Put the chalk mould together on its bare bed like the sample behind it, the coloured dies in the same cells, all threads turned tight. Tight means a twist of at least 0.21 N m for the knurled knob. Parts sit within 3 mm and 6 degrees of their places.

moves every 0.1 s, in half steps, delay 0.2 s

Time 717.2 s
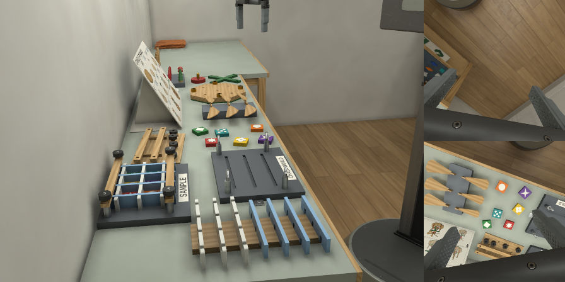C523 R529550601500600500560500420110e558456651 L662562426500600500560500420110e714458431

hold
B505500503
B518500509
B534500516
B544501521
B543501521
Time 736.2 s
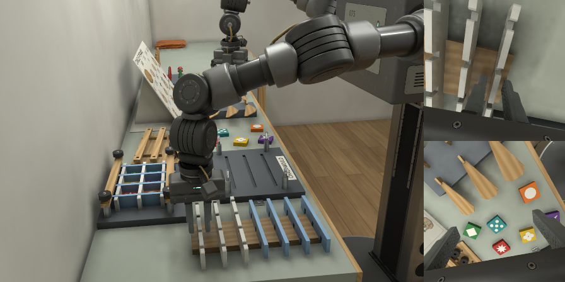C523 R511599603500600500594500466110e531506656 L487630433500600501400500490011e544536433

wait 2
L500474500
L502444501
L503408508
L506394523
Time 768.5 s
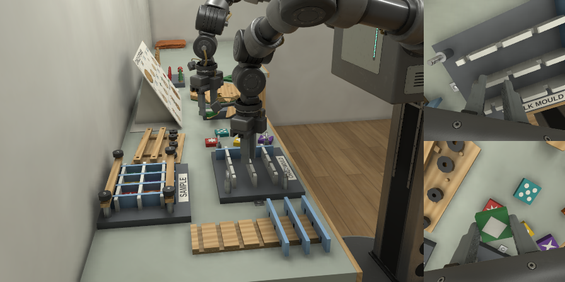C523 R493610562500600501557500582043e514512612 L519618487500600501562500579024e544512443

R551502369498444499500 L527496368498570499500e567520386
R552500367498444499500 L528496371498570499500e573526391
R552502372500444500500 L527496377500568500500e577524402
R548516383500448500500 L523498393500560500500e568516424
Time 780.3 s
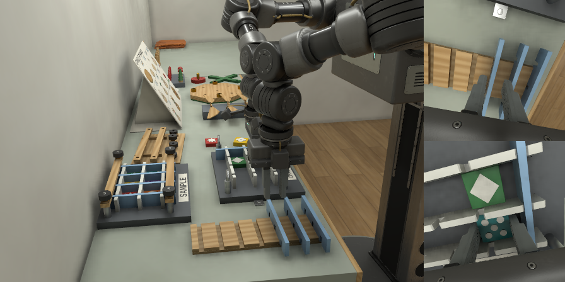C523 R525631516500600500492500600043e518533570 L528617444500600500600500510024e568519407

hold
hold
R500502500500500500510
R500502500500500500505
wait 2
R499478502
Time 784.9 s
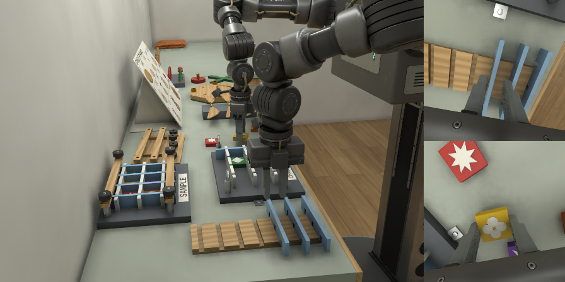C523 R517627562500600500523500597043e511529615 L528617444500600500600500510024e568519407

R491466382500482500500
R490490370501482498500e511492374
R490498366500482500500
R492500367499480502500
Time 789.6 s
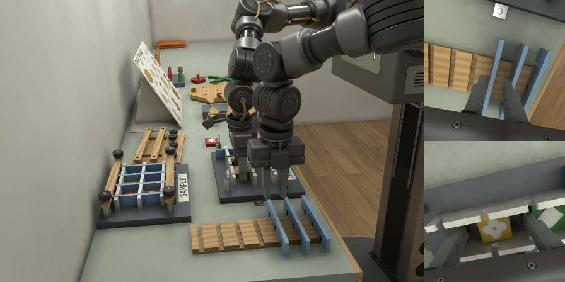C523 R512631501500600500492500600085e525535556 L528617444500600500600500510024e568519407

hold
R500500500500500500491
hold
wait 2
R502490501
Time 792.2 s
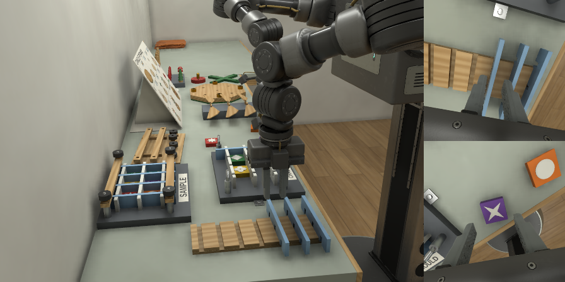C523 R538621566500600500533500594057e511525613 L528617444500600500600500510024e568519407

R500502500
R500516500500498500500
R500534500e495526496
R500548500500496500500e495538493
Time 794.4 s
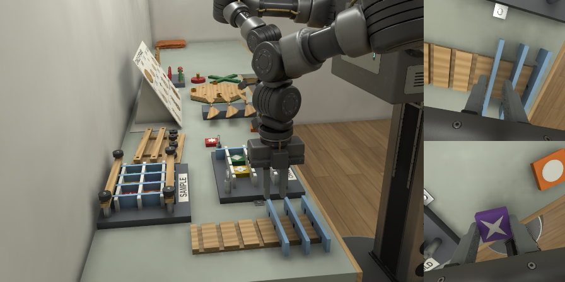C523 R538620565500600500530500595043e511524612 L528617444500600500600500510024e568519407

R479464376501478498500e512470399
R475486365500476500500
R476498363498476499500
R476502363497476501500
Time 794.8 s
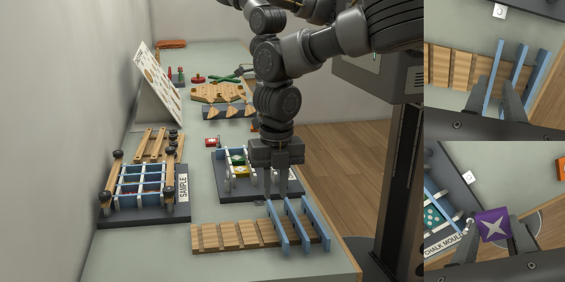C523 R534610543500600501517499599043e514515594 L528617444500600500600500510024e568519407

R476500363497476501500
R475504365499476502500e539506383
R478520378499478502500e542514391
R482538400499482502500
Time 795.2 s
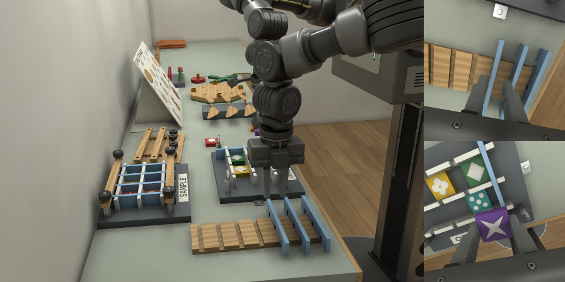C523 R529610517501600501500499600043e519517572 L528617444500600500600500510024e568519407

R489552441
R493554474497496501500
R495538496
hold
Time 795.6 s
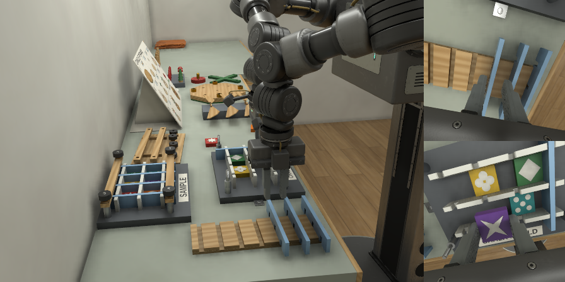C523 R527619502500600500492500600043e525524558 L528617444500600500600500510024e568519407

hold
hold
hold
R499506502
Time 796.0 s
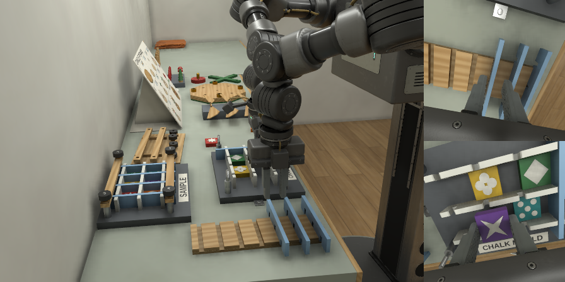C523 R526621502500600500492500600043e525525558 L528617444500600500600500510024e568519407

R500510500
R500512500
R500510500
R500510500
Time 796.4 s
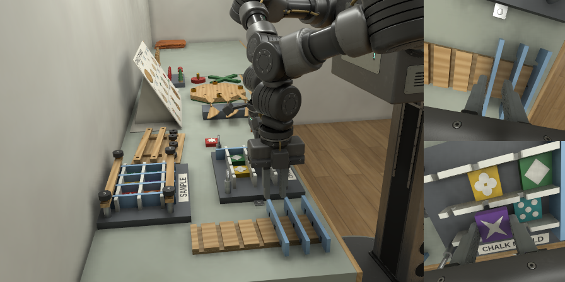C523 R526623502500600500492500600043e525526558 L528617444500600500600500510024e568519407

R500510500
R499512502
R499512502
R502510501
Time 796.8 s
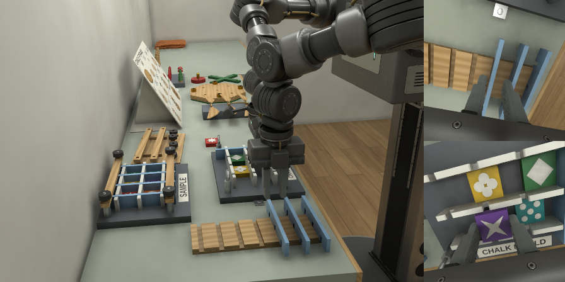C523 R526625502500600500492500600043e524528557 L528617444500600500600500510024e568519407

R502510501
R502510501
R500512500
R500512500
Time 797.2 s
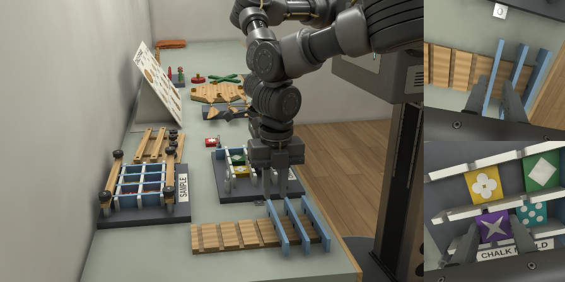C523 R526627502500600500492500600043e524530557 L528617444500600500600500510024e568519407

R500512500
R500510500
R500510500
R500510500
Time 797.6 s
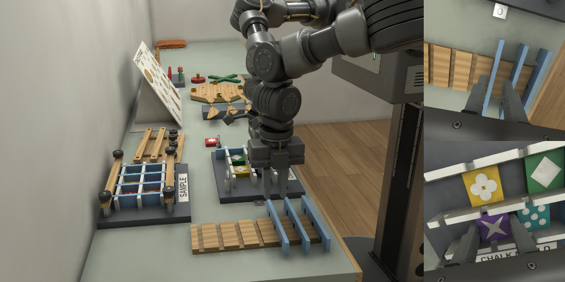C523 R526630502500600500492500600043e524531557 L528617444500600500600500510024e568519407

R500510500
R500506500
hold
hold
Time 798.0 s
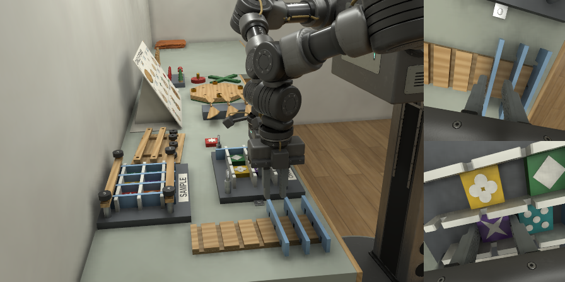C523 R526631502500600500492500600043e525533556 L528617444500600500600500510024e568519407

R500502500500500500540
R500502500500500500540
R500502500500500500538
hold
R502500501
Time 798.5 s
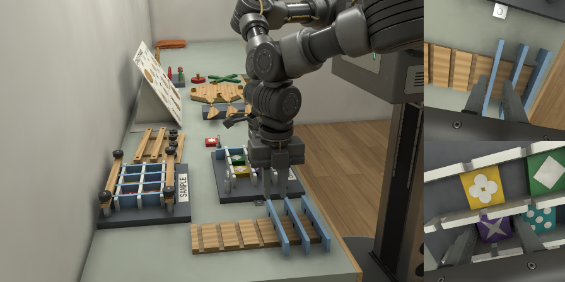C523 R526632502500600500492500600069e525533556 L528617444500600500600500510024e568519407

hold
hold
hold
L500520500
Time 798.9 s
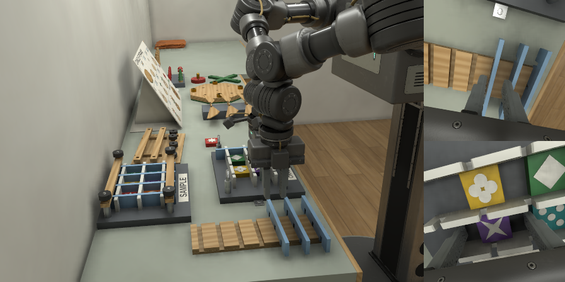C523 R526632502500600500492500600085e525533556 L528617444500600500600500510024e568519407

L500538500
L500550500
L497548501499502502500
L500544500
L500538500
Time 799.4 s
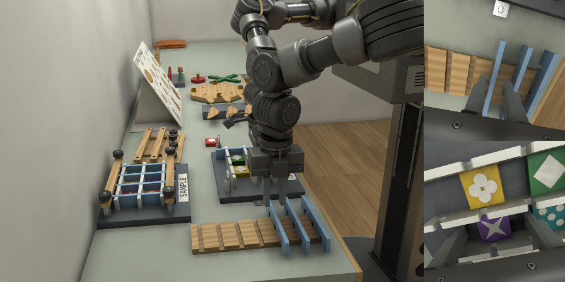C523 R526632502500600500492500600085e525533556 L528624444501600500600499510024e566525408

L500522500
L502510501
hold
R500500500500500500491 L502498501500500500476
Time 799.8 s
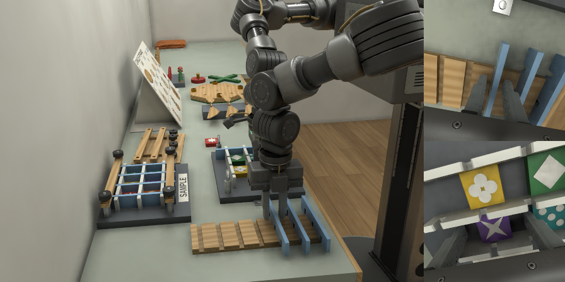C523 R526632502500600500492500600085e525533556 L528631444500600500600500509024e565528408

L500498500
hold
hold
hold
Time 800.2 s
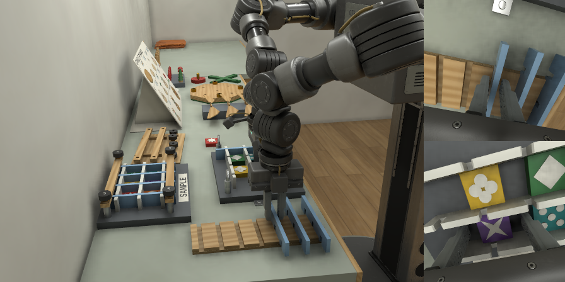C523 R526632502500600500492500600076e525533556 L528631444500600500600500509008e565528408

hold
R500474500 L499476502
R500446504 L499446502
R501418530501502498500 L498412508
R506410561500504496500 L497394519500494500500e512432508
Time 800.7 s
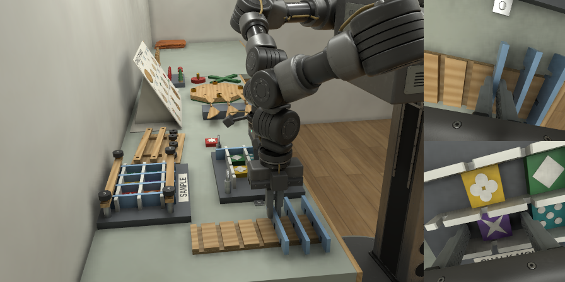C523 R526627502500600500492500600076e524530557 L527626444500600500600500509007e566525408

R505432598500506491500e462442600 L491406545500474500500e492438525
R505464630501506489481 L484434573501448498500
R506490646502506487500 L477466602499430497500
R507498648502506487500 L470486619499422497500
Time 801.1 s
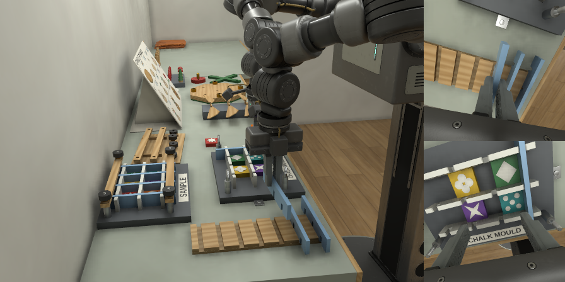C523 R527614519504600500495500600076e518519574 L526609451499600500597501526007e565514411

R508502647500508487500 L470496630500418500500
R509502645500508487500e485500644 L471500628502418501500e432504594
R511500646502508487500 L473500627502418501500
R510498648502506487500 L471500626500416500500
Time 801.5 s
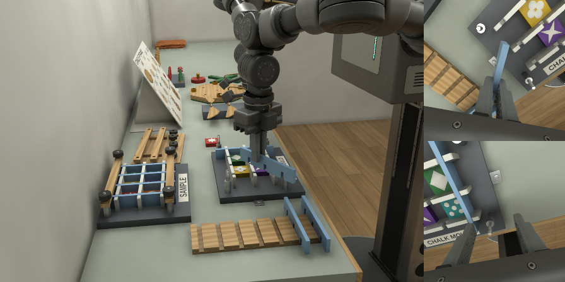C523 R529613547512599499500501600057e512519603 L520607476500600500569500572007e551514428

R510500643500506487500 L472500625500416500500e449496613
R508504642500508487500 L471502622500420500500e457496615
R509510636502508487500 L476516608499428502500e464514600
R509520622501506489500 L483536585500440500500e470536579
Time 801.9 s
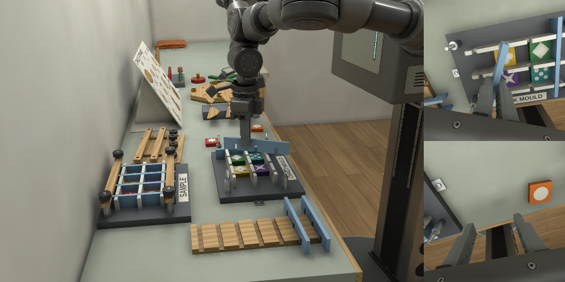C523 R530613576521598498505501600057e515520633 L514607501501600500520500598007e540514450

R506536579 L490552548502464501500e479544548
R502546537502502496500 L494554522e487542522
R500534509 L498536504
R500514500
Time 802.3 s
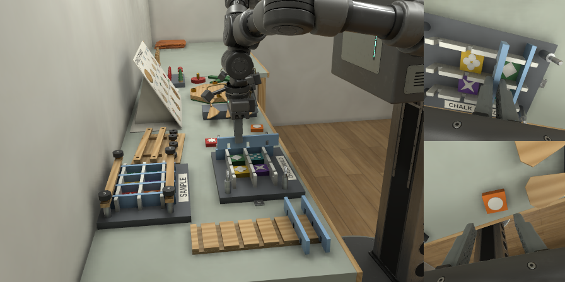C523 R532620594526597497508501600057e521525649 L512616513500600500492500600007e535522462

hold
hold
hold
L498504499
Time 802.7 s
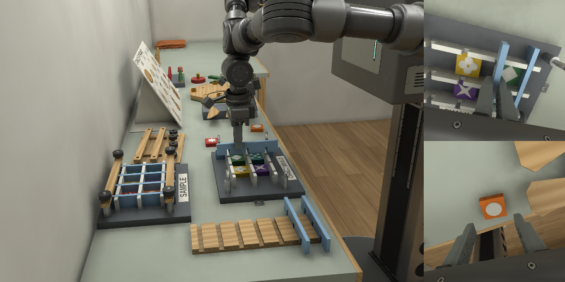C523 R532622594526597498508500600057e521526649 L512618513500600501492499600007e535523462

L498508499
L500510500
L502510501
L500510500
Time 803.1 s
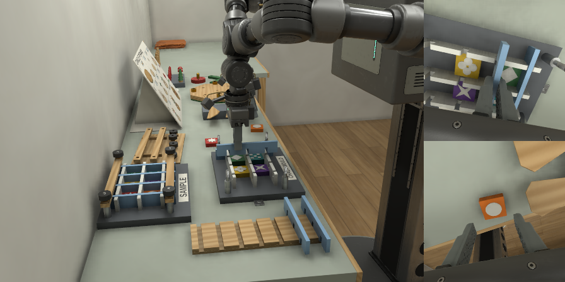C523 R532622594526597498508500600057e521526649 L512619513500600501492499600007e535524462

L501510498
L501510498
L500510500
L500512500
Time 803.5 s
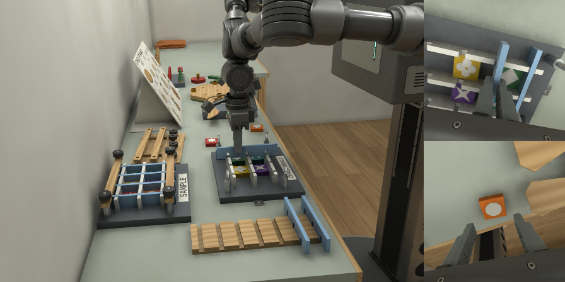C523 R532622594526597498508500600057e521526649 L512621513500600501492500600007e535526462

L500512500
L500512500
L500510500
L502510501
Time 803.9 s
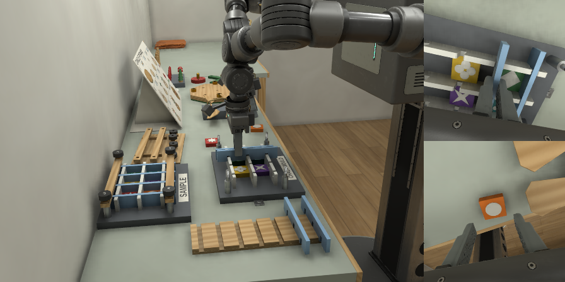C523 R532622594526597498508500600057e521526649 L512623513500600500492500600007e534527462

L502510501
L500512500
L500512500
L500512500
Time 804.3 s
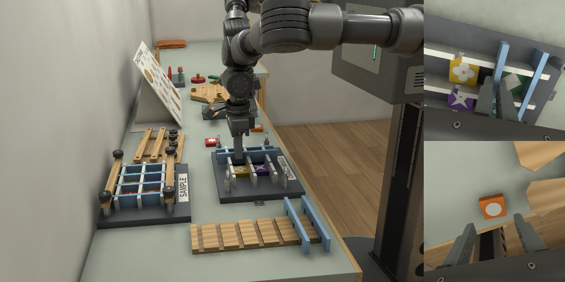C523 R532622594526597498508500600057e521526649 L512626513500600500492500600007e534529463

L500510500
L500508500
hold
hold
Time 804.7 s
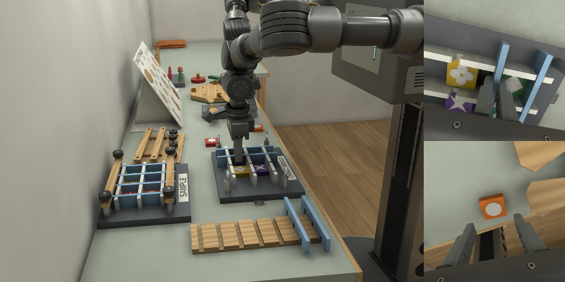C523 R532622594526597498508500600057e521526649 L512628513500600501492500600007e534531463

R500520500
R500538500
R502552501500502500500
R504552500
R507546499
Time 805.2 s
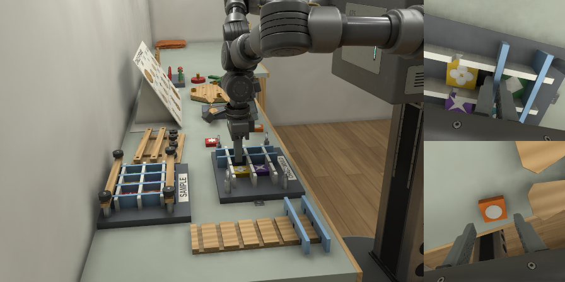C523 R532626594526597498508500600057e520531648 L512628513500600500492500600007e534531463

R507536499
R505522498
hold
R500500500
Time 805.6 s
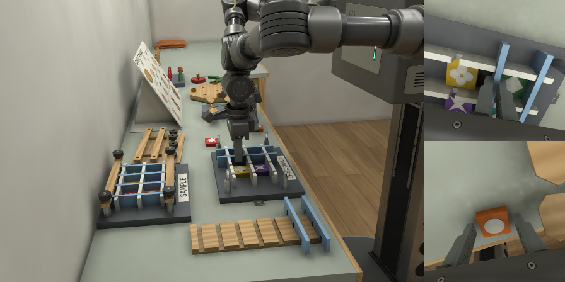C523 R533635594526597498509500600057e519537647 L512628513500600500492500600007e534531463

R500498500500500500476 L500502500500500500510
R500500500
hold
R500500500
hold
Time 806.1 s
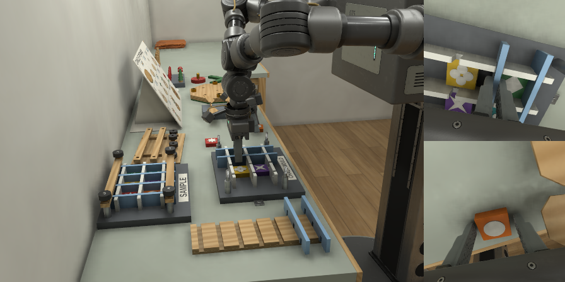C523 R533635594526597498509500600050e519537647 L512628513500600500492500600017e534531463

hold
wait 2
R500474500e502478505 L500474500
R498450495e502456501 L504450493
R493436465500502500500 L516436463
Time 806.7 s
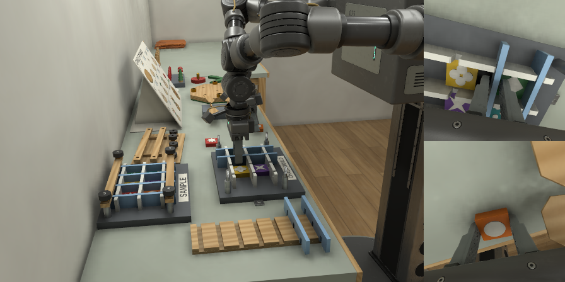C523 R533635594526597498509500600043e519536648 L512628513500600500492500600017e534530463

R488444429500502500500 L534442426
R480458396500504500500 L542452396
R474474380 L547460382
R474486376500504500500 L549464382e557466388
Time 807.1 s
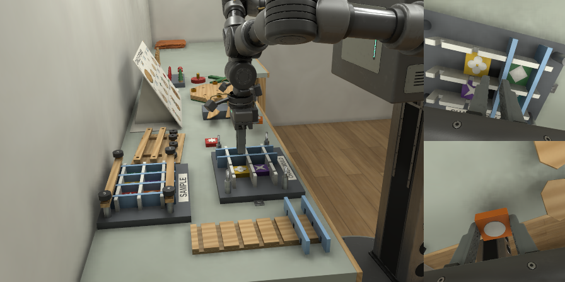C523 R532624585526597497510500599043e516528638 L516616504500600500492500600017e539521449

R473488378500504500500 L551462382e567466390
R473486378500504500500 L552462385e574470394
R474486376500504500500 L550462384e582476397
R473486373499504502500 L549464382e590476404
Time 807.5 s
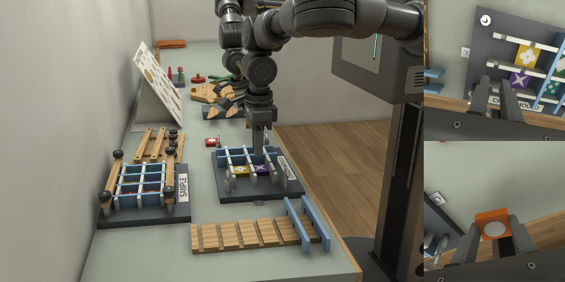C523 R526621561526597497513499599043e511527615 L525608481500600501492499600017e552515427

R474488376499504502500 L547466387498500499500e592472416
R473486378497504501500 L540470406e582468438
R475486383497504501500 L530476430e564476456
R477490402499504502500 L517486461
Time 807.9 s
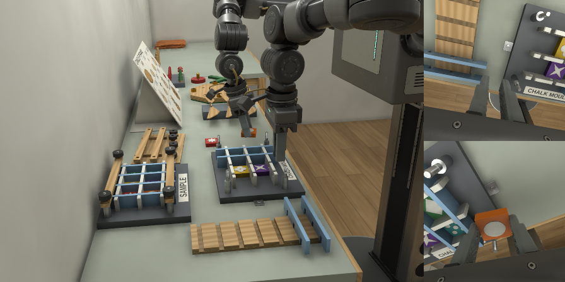C523 R521618536526597497515499599043e512527592 L535601458500600500492499600017e569509410

R481494426
R487496458500502500500
hold
L501498503
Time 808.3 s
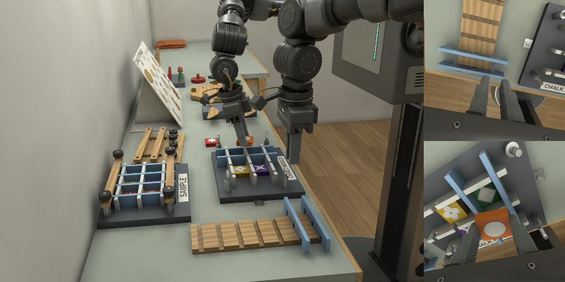C523 R517616517525597496517499598043e516527575 L538599450500600500492500600017e574508407

hold
hold
B500500505
B500500518
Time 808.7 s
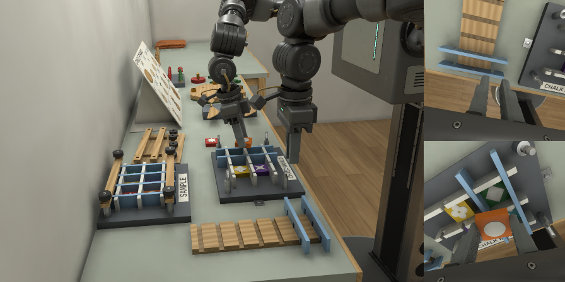C523 R516616517525597496518500598043e516527576 L538599451500600500492500600017e574508407

R501500498 L501500498 B500500537
B500500553
L505502494 B500500562
R504498497 B500500562
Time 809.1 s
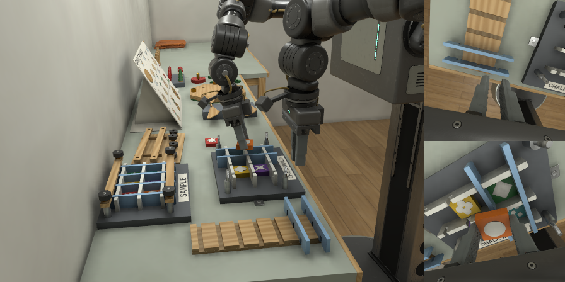C523 R518616509526597497511500599043e514527565 L544599445500600500485501599017e587508402

B500500553
B500500538
L497498505 B500500519
R496500503 L496498505
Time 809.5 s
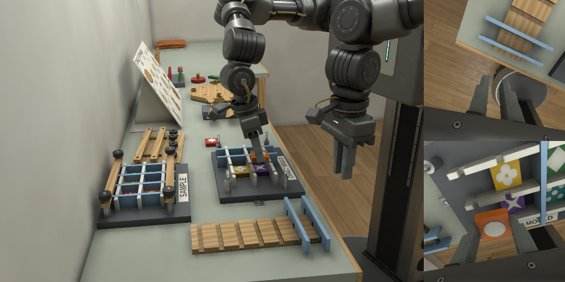C523 R527616490526597502494499600043e512527546 L563599431500600500469500595017e610508396

R496500503
R498500504
hold
hold
